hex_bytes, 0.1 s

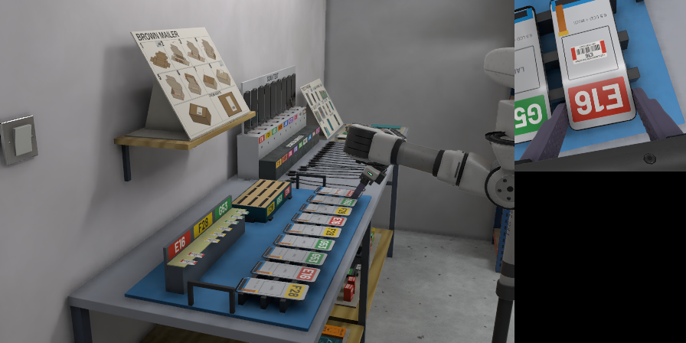R 331 591 1722, -46 87 19, 38 0 92, 71. Camera 632, 0 28 96, 100 1 0

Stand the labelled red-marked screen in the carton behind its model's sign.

84880179181580084661C
